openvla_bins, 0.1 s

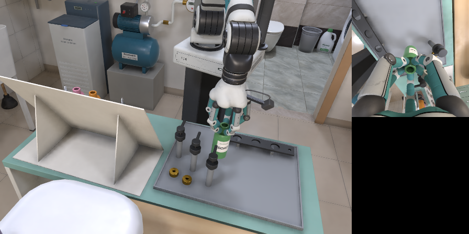R 134 27 775, -5 80 59, -100 -5 -1, 20, tips 0 -18 145, 17 -6 145, 10 15 144, -10 15 145, -17 -6 145. Base. Camera 634, 5 -80 -60

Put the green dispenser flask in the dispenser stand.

128 121 123 128 128 128 8 128 128 128 128 128 128 128 128 128 128 128 128 128 128 128 128 128 128
